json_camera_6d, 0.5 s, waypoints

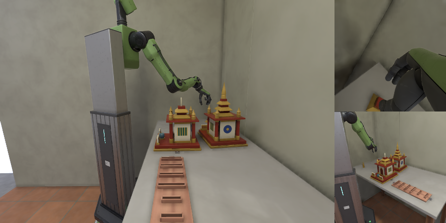R 325 -69 1318, 3 98 18, 96 -7 26, 39, tips 16 21 124, 23 74 125, 6 76 125, -10 40 65. Base. Camera 354, -3 -98 -19
{"arm": {"position": [0.325, -0.069, 1.318], "rotation": [-0.265, -0.171, 0.949, 0.964, -0.074, 0.256], "gripper": 0.039, "thumb": [0.016, 0.021, 0.124], "index": [0.023, 0.074, 0.125], "middle": [0.006, 0.076, 0.125], "ring": [-0.010, 0.040, 0.065]}, "base": [0.000, 0.000, 0.000]}

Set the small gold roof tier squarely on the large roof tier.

{"arm": {"position": [0.364, 0.026, 1.302], "rotation": [-0.255, -0.173, 0.951, 0.966, -0.081, 0.244], "gripper": 0.043, "thumb": [0.015, 0.018, 0.124], "index": [0.023, 0.076, 0.125], "middle": [0.006, 0.075, 0.125], "ring": [-0.010, 0.040, 0.065]}, "base": [0.000, 0.000, 0.000]}
